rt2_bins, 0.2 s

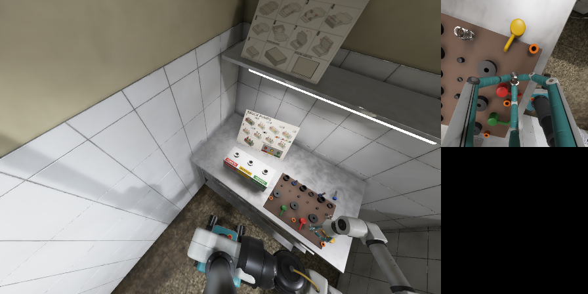R 270 -512 73, 0 0 -100, -85 52 0, 18, tips 0 -15 199, 13 7 199, -14 8 199. Base. Camera 44 9 1096, 51 17 -84, 31 -95 -1

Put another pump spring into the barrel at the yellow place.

0 143 152 148 128 128 128 251 128 128 128 128 128 128 128 128 128 128 128 128
